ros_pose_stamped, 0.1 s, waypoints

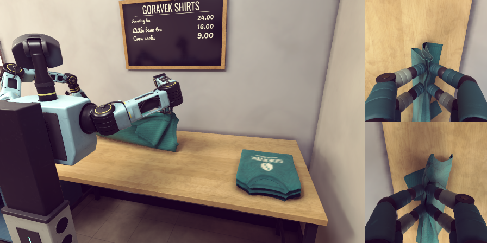R 617 -272 263, 37 0 -93, -93 0 -37, 0, tips 18 -9 129, 19 6 128, -19 7 129, -19 -7 129. L 615 324 263, 37 0 -93, 93 0 37, 2, tips 19 11 129, 19 -7 128, -19 -9 129, -19 9 128. Base. Camera -613 -737 668, 90 27 -34, 28 -96 -3
right_pose: {position: {x: 0.6170, y: -0.2719, z: 0.2634}, orientation: {x: -0.694, y: 0.694, z: -0.135, w: 0.133}}
right_gripper: {position: 0.0000}
right_thumb: {thumb_x: 0.0185, thumb_y: -0.0092, thumb_z: 0.1294}
right_index: {index_x: 0.0186, index_y: 0.0061, index_z: 0.1281}
right_middle: {middle_x: -0.0186, middle_y: 0.0067, middle_z: 0.1291}
right_ring: {ring_x: -0.0186, ring_y: -0.0072, ring_z: 0.1290}
left_pose: {position: {x: 0.6146, y: 0.3244, z: 0.2627}, orientation: {x: 0.693, y: 0.696, z: 0.133, w: 0.134}}
left_gripper: {position: 0.0020}
left_thumb: {thumb_x: 0.0188, thumb_y: 0.0111, thumb_z: 0.1290}
left_index: {index_x: 0.0186, index_y: -0.0072, index_z: 0.1275}
left_middle: {middle_x: -0.0186, middle_y: -0.0092, middle_z: 0.1287}
left_ring: {ring_x: -0.0186, ring_y: 0.0086, ring_z: 0.1284}
base: {forward: 0.0000, left: 0.0000, turn_left: 0.000}

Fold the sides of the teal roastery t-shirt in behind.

right_pose: {position: {x: 0.6082, y: -0.2728, z: 0.2548}, orientation: {x: -0.694, y: 0.694, z: -0.135, w: 0.133}}
right_thumb: {thumb_x: 0.0185, thumb_y: 0.0148, thumb_z: 0.1144}
right_index: {index_x: 0.0186, index_y: -0.0263, index_z: 0.1043}
right_middle: {middle_x: -0.0186, middle_y: -0.0267, middle_z: 0.1033}
right_ring: {ring_x: -0.0186, ring_y: 0.0261, ring_z: 0.1032}
left_pose: {position: {x: 0.6066, y: 0.3249, z: 0.2559}, orientation: {x: 0.695, y: 0.696, z: 0.129, w: 0.129}}
left_gripper: {position: 0.0000}
left_thumb: {thumb_x: 0.0186, thumb_y: -0.0122, thumb_z: 0.1157}
left_index: {index_x: 0.0186, index_y: 0.0235, index_z: 0.1059}
left_middle: {middle_x: -0.0186, middle_y: 0.0242, middle_z: 0.1044}
left_ring: {ring_x: -0.0186, ring_y: -0.0237, ring_z: 0.1054}
base: {forward: 0.0000, left: -0.0001, turn_left: 0.000}
